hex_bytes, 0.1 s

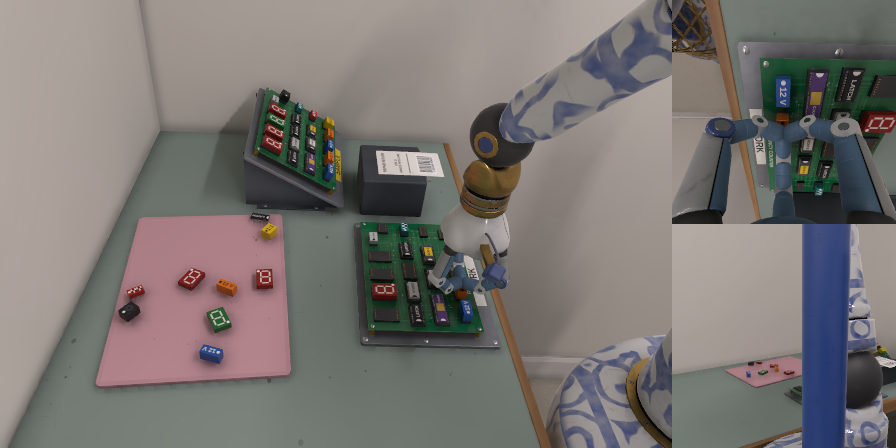R 211 559 557, 0 100 0, -88 0 47, 0, tips 0 -8 129, 6 4 129, -6 3 128. Base. Camera 594, 4 63 78, 100 -6 0

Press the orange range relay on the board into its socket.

7FE80280A800800800FFF800800800800800800800800800800800800
